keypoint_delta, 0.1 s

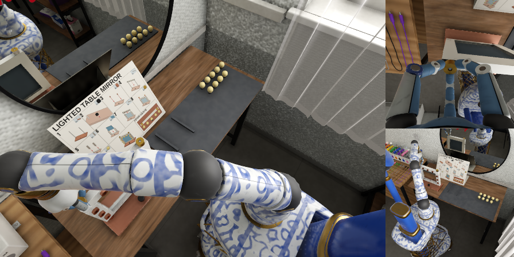R -316 622 128, 0 100 -1, 87 0 49, 23, tips 0 -19 145, 17 10 146, -16 10 145. Base. Camera 905, 0 86 51, 100 0 0

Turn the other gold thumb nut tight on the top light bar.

R501499499497501495501501506t500499500i501500499m499499500 B500500500
